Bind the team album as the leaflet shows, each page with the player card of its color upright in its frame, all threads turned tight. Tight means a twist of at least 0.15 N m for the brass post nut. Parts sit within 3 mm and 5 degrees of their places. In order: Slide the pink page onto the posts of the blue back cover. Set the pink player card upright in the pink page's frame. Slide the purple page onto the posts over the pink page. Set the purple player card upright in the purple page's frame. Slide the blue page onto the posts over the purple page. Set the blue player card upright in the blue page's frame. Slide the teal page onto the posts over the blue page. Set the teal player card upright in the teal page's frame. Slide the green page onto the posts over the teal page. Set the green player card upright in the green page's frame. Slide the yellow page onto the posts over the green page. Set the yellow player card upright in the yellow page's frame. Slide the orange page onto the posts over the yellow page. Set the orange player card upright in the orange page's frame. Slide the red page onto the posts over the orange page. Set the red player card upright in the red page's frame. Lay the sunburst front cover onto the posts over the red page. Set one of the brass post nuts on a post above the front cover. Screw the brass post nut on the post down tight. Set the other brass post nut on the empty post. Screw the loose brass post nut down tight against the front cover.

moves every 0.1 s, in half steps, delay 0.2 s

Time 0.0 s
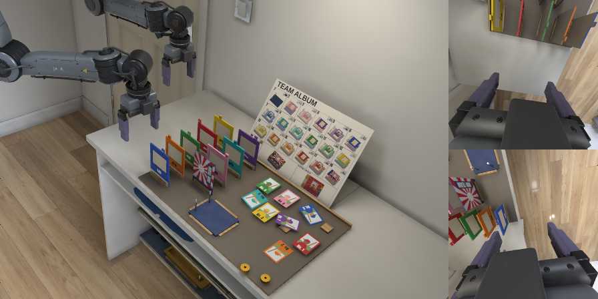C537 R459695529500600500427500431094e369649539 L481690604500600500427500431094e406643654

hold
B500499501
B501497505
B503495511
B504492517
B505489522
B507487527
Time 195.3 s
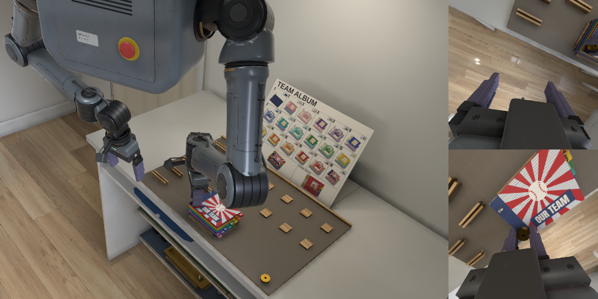C537 R503746514500600500502500400025e522656434 L451722516510598514583500444094e374647559

R498500501500566500500
R496500501500508500500
R501500502500454500500
R504498500500416500500
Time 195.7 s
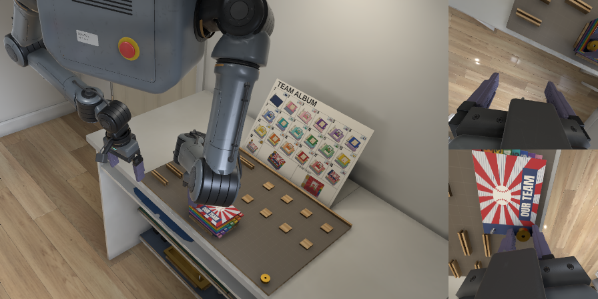C537 R503746513500600500445499416035e512655434 L451722516510598514583500444094e374647559

R500498500500396500500
R500500500500388500500e578502508
R498500501501388502500
R500500500501388502500
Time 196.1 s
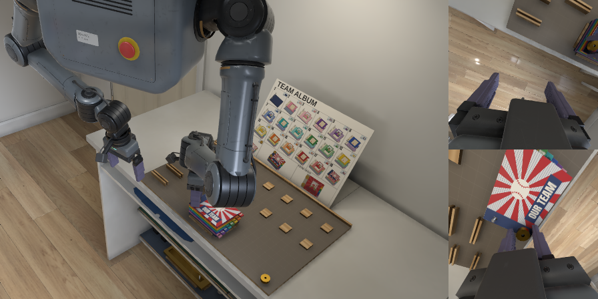C537 R503746513501600500508500400035e528656435 L451722516510598514583500444094e374647559

R498500501498388501500
R498500501498388501500
R499500503501390502500
R500500500501390502500e551500531
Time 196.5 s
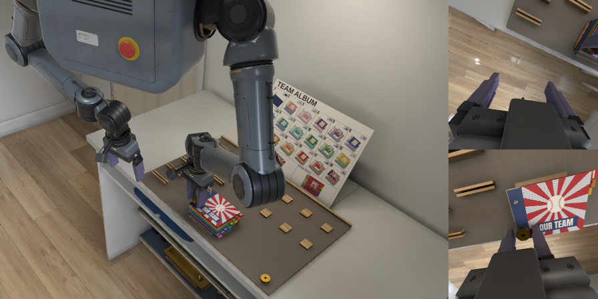C537 R503746513501600500582499442035e541656439 L451722516510598514583500444094e374647559

R500500500498388501500
R500500500498388501500
R498500501499390503500
R500500500500390500500
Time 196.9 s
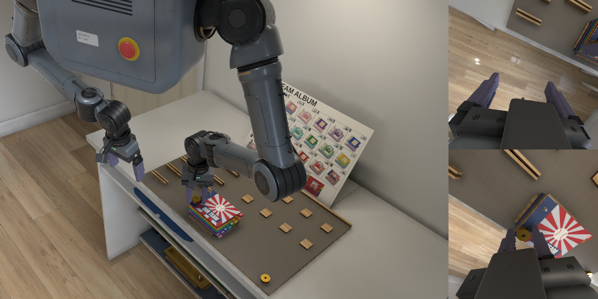C537 R503746514501600500597499525035e552656447 L451722516510598514583500444094e374647559

R498500501500390500500
R500500500498388501500
R500500500498388501500e540490568
R500500500500390500500
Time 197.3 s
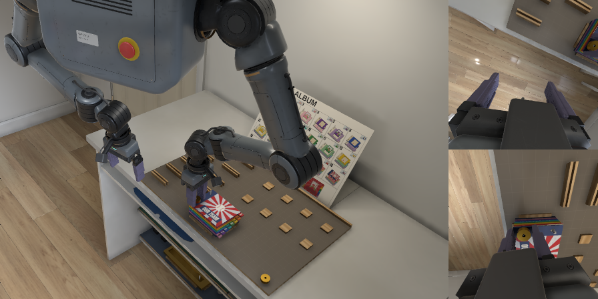C537 R503746514500600500545500589035e562655460 L451722516510598514583500444094e374647559

R500500500500390500500
R499500498498390501500
R500500500498388501500
R498500501498388501500
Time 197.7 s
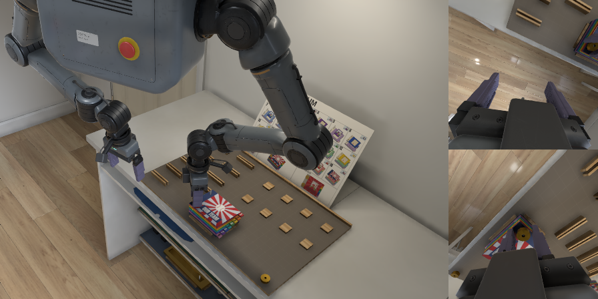C537 R503746513501600500461500592035e569651475 L451722516510598514583500444094e374647559

R498500501498388501500
R500500500500388500500
R500500500501390502500
R498500501498390501500
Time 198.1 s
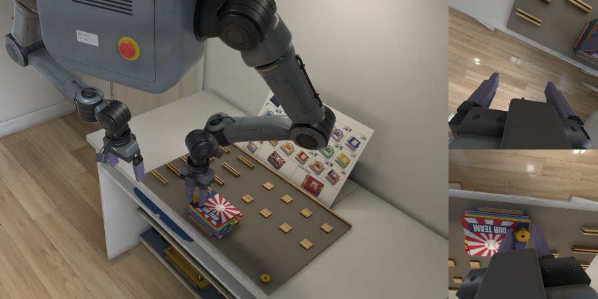C537 R503746513500600500405501530035e573647490 L451722516510598514583500444094e374647559

R498500501500388500500
R500500500500388500500
R502500499498388501500
R498498501498388501500
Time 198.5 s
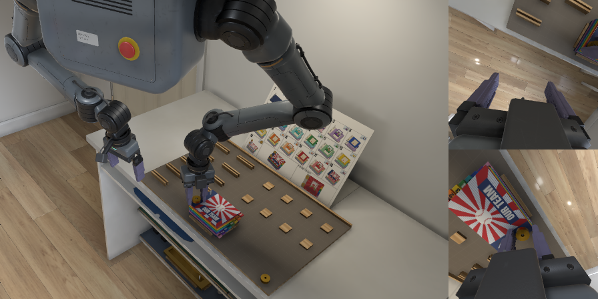C537 R503746513500600500415500448035e573642504 L451722516510598514583500444094e374647559

R498500501500392500464
R499500498500408500500
R502500499498430501500e489484532
R500500500498460501500
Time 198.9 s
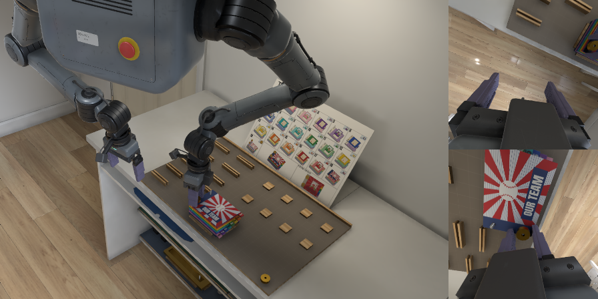C537 R503746513501600500481500402035e569636518 L451722516510598514583500444094e374647559

hold
hold
hold
hold
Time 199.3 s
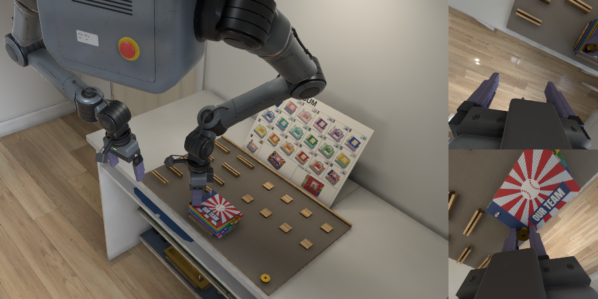C537 R504746513500600499507499400025e569635520 L451722516510598514583500444094e374647559

hold
hold
R500500500500528500500
R500500500500560500500
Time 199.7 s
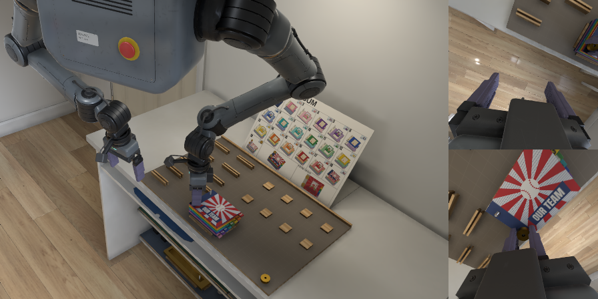C537 R503746513500600500506499400024e569635520 L451722516510598514583500444094e374647559

R499500498500586500500
R499500498500604500500
R499500498500612500500
R500500500500612500500
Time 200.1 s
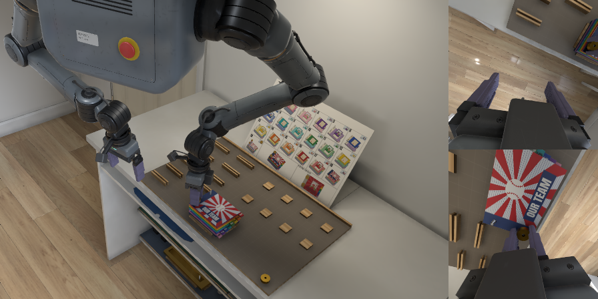C537 R503746513500600499457500410024e572640509 L451722516510598514583500444094e374647559

R500500500500612500500
R500500500500612500500
R500500500500612500500
R500500500499612498500
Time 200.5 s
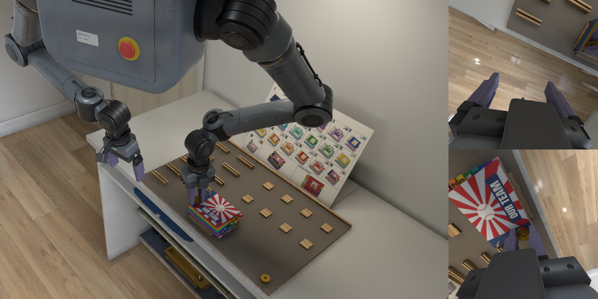C537 R503746513500600500403500474024e573645495 L451722516510598514583500444094e374647559

R500500500499612498500
R499500498499612498500
R499500498500612500500
R499500498500612500500
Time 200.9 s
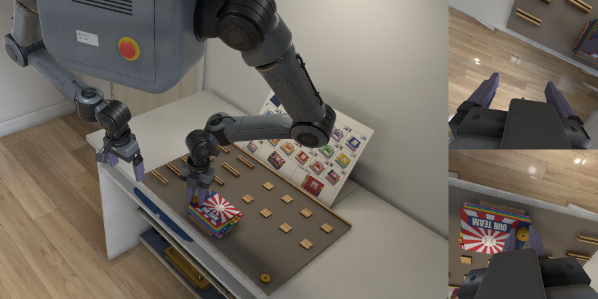C537 R503746514500600500418500557024e571650480 L451722516510598514583500444094e374647559

R500500500499612498500e467520427
R500500500500612500500
R500500500500612500500
R500500500500612500500
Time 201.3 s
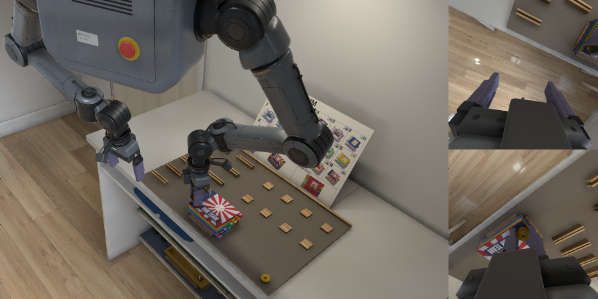C537 R503746513500600500489500599024e565654465 L451722516510598514583500444094e374647559

R500500500500612500500
R498500501500612500500
R498500501500612500500
R500500500500610500500
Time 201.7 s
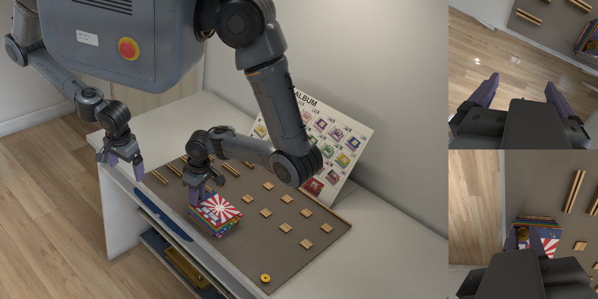C537 R503746513500600500569500573024e556656451 L451722516510598514583500444094e374647559

R500500500500610500500
R500500500500612500500
R500500500500612500500
R500500500500612500500
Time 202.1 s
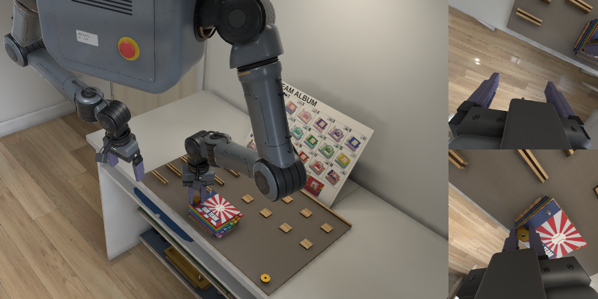C537 R503746513500600500600500495024e544656441 L451722516510598514583500444094e374647559

R500500500500612500500
R500500500500610500500e446500483
R500500500500610500500
R503500501500612500512
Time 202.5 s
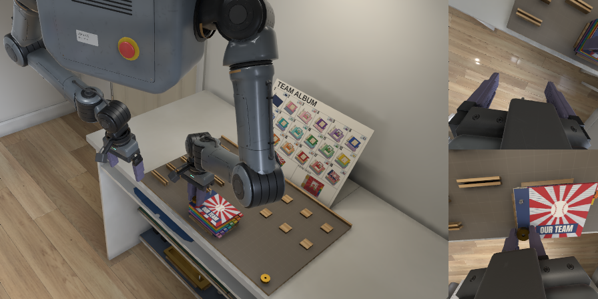C537 R503746513500600500561500421024e532656435 L451722516510598514583500444094e374647559

R503500501500612500500
R503500501500608500500e426498499
R502500499500592500500
R500500500500566500500
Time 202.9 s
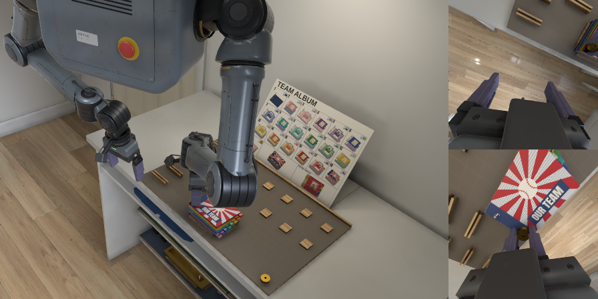C537 R503746513500600500480500402024e516656434 L451722516510598514583500444094e374647559

R496500501500510500500
R499500503500454500500
R503498501500416500500
R499498503500394500500
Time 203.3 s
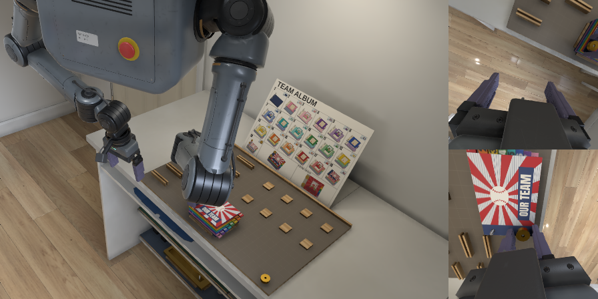C537 R503746513500600500453500412036e513655434 L451722516510598514583500444094e374647559

R498500501500388500500e579502505
R501500502501388502500
R500500500499388503500
R498500501498388501500
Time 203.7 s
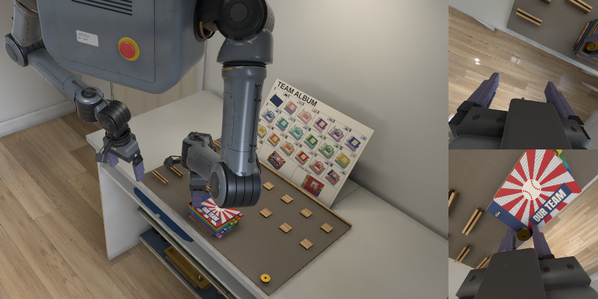C537 R503746513501600500530500405036e530656435 L451722516510598514583500444094e374647559

R499500503500388500500
R500498500501388502500e555500526
R499498498499390503500
R500500500499390503500
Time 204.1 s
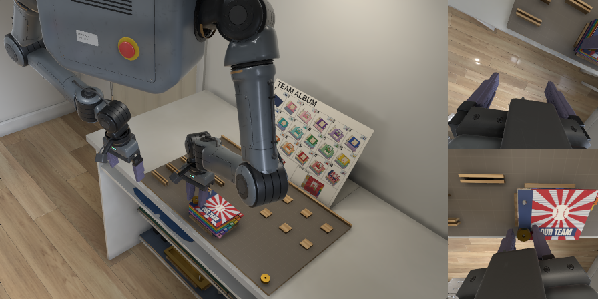C537 R503746514501600500592499461036e543656440 L451722516510598514583500444094e374647559

R499502503500390500500
R498500501500390500500
R500500500498388501500
R500500500498388501500
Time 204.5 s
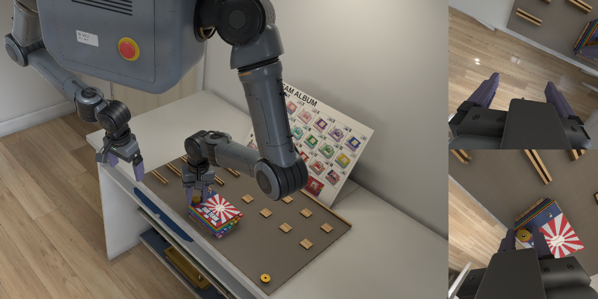C537 R503746513501600500590499544036e554656449 L451722516510598514583500444094e374647559

R500500500498390501500
R500500500498390501500
R500500500499388503500
R500500500501390502500e538484573
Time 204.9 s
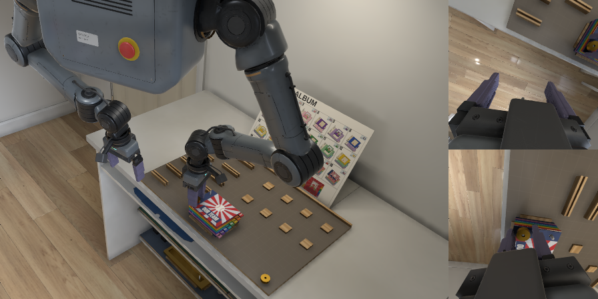C537 R503746513501600500525500597036e563655462 L451722516510598514583500444094e374647559

R500500500500390500500
R500500500500388500500
R497500499498388501500
R500500500498388501500
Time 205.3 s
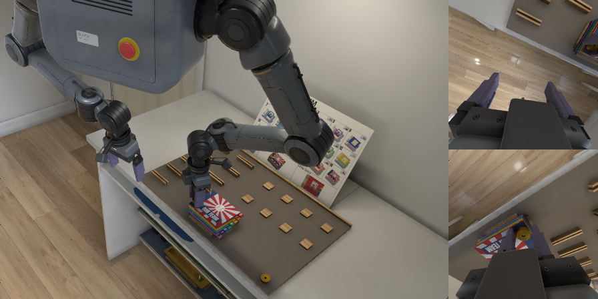C537 R503746514500600500443500582036e570651478 L451722516510598514583500444094e374647559

R498500501500388500500
R500500500500388500500
R498500501498388501500
R498500501498388501500
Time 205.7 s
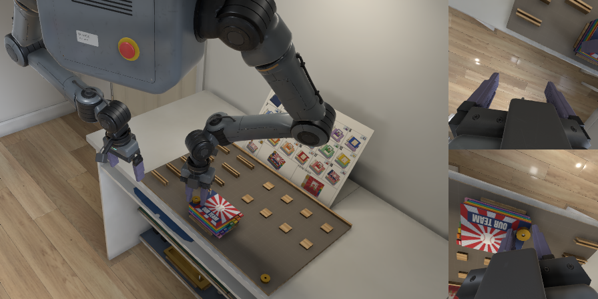C537 R503746513501600500400501510036e573646492 L451722516510598514583500444094e374647559

R500500500500390500500
R500500500500388500500
R500500500498388501500
R500500500498392501464
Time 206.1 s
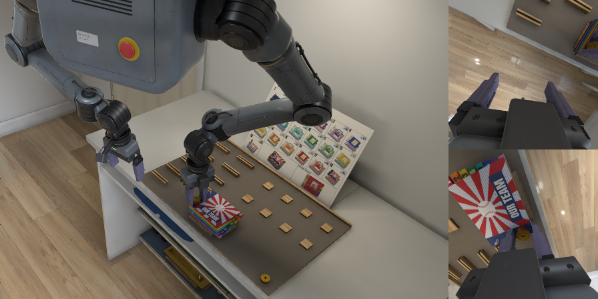C537 R503746513501600500428500431036e572641507 L451722516510598514583500444094e374647559

R500500500500408500500
R500500500500430500500
R499500498498460501500
hold
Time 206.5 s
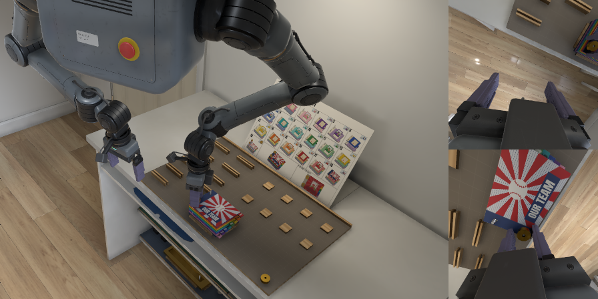C537 R503746513501600500495500400026e569635519 L451722516510598514583500444094e374647559

hold
hold
hold
R500500500500528500500
R498500501500560500500
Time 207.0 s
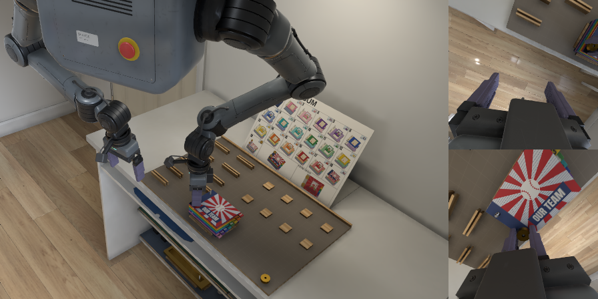C537 R503746513500600500506500400025e569635520 L451722516510598514583500444094e374647559

R498500501500584500500
R498500501500600500500
R500500500500608500500
R500500500501610502500
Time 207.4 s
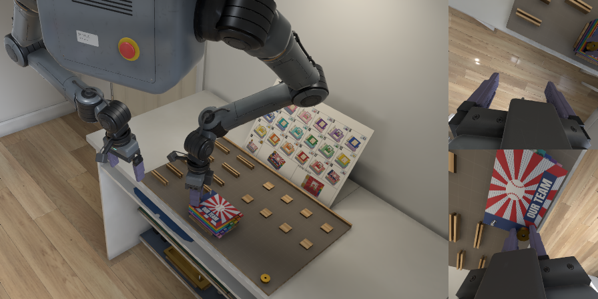C537 R503746513501600500458500409025e572640510 L451722516510598514583500444094e374647559

R500500500500610500500
R500500500500610500500
R500500500500610500500
R500500500500610500500
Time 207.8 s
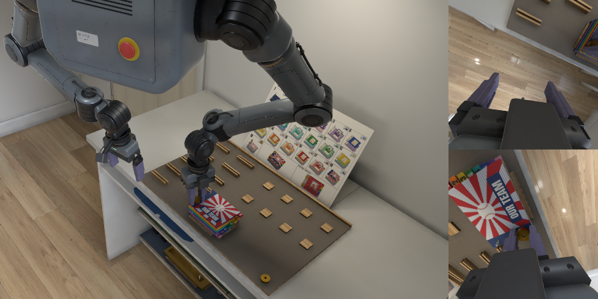C537 R503746513500600499404500471025e573645495 L451722516510598514583500444094e374647559

R500500500500610500500
R499500498500608500500
R499500498500610500500
R500500500500610500500
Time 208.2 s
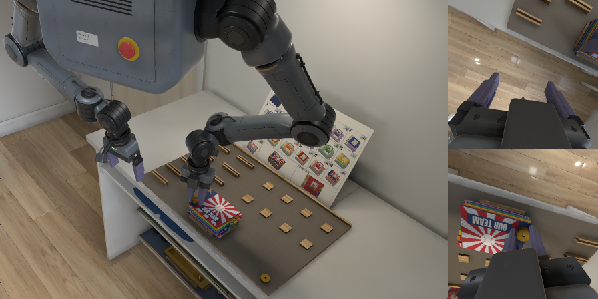C537 R503746514500600500415500553025e571650481 L451722516510598514583500444094e374647559

R500500500499610498500
R500500500499610498500
R500500500500610500500
R500500500500608500500
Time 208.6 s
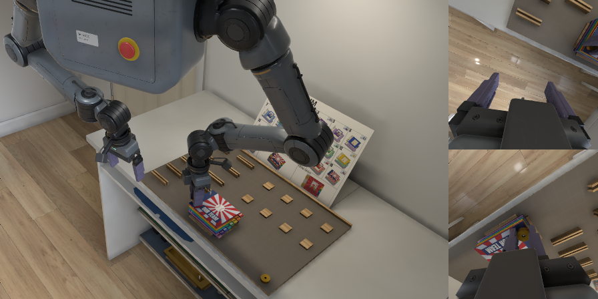C537 R503746514500600500483500599024e566654467 L451722516510598514583500444094e374647559

R500500500500608500500
R499500498500608500500
R499500498500610500500
R500500500500610500500
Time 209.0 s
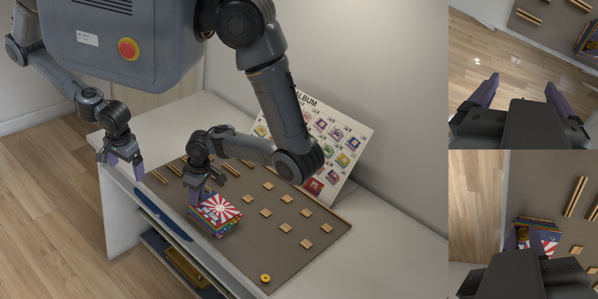C537 R503746514500600500562500578024e557656453 L451722516510598514583500444094e374647559

R500500500500610500500
R500500500500606500500
R500500500500590500500
R500500500500570500500
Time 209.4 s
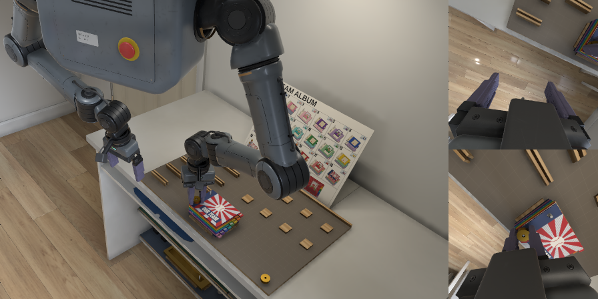C537 R503746513500600500600500506024e547656442 L451722516510598514583500444094e374647559

R500500500500538500500
hold
R500500500500500500500
hold
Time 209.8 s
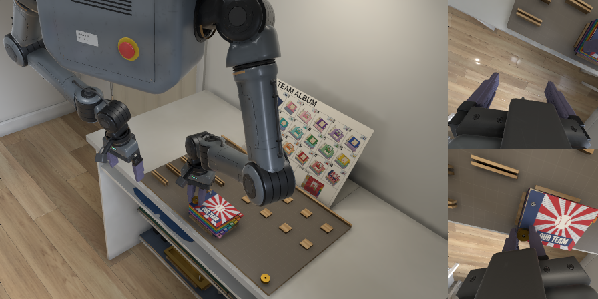C537 R503746513500600500593500463024e542656439 L451722516510598514583500444094e374647559

R500500500500502500500
R500500500500526500500
R500500500500550500500
R500500500500562500500
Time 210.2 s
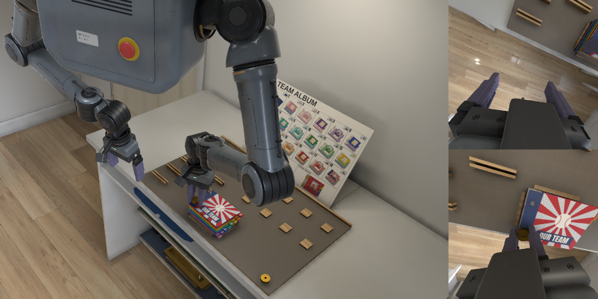C537 R503746513500600500591500459024e541656438 L451722516510598514583500444094e374647559

R500500500500564500500
R500500500500564500500
R500500500500564500500
R500500500500564500500
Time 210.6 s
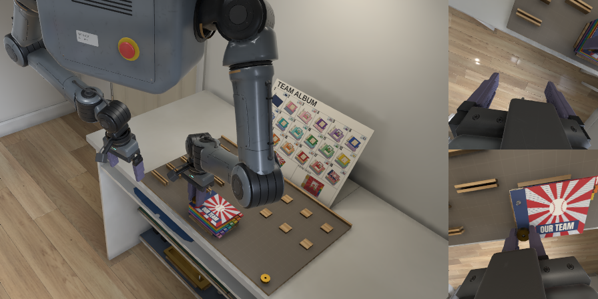C537 R503746513500600500562500422024e533656435 L451722516510598514583500444094e374647559

R500500500500564500500e466500496
R500500500500566500500
R500500500500562500500
R500500500500488500500
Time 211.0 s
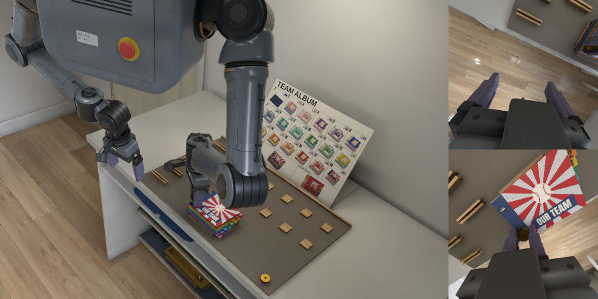C537 R503746513500600500518500402024e525656434 L451722516510598514583500444094e374647559

hold
hold
hold
hold
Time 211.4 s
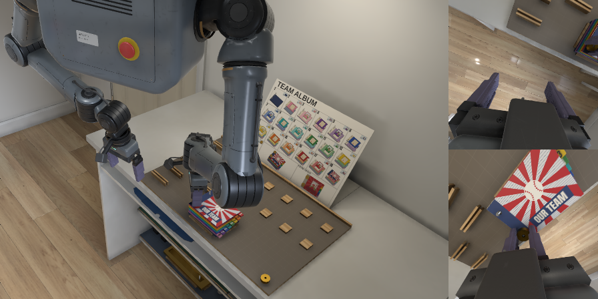C537 R503746513500600500515500401024e525656434 L451722516510598514583500444094e374647559

R502500499500510500500
R502500499500522500500
R499500498500526500500
R499500498500526500500
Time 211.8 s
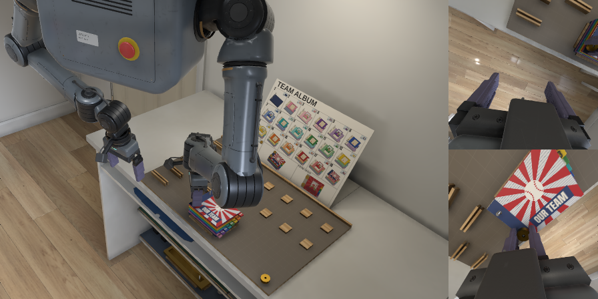C537 R504746514500600500511500401024e524656434 L451722516510598514583500444094e374647559

hold
hold
R499500498500504500522
hold
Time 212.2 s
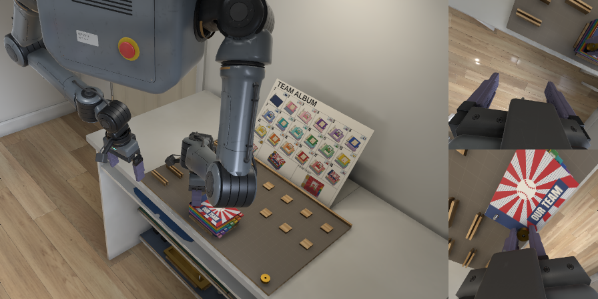C537 R503746514500600500498500400024e522656434 L451722516510598514583500444094e374647559

hold
hold
hold
hold
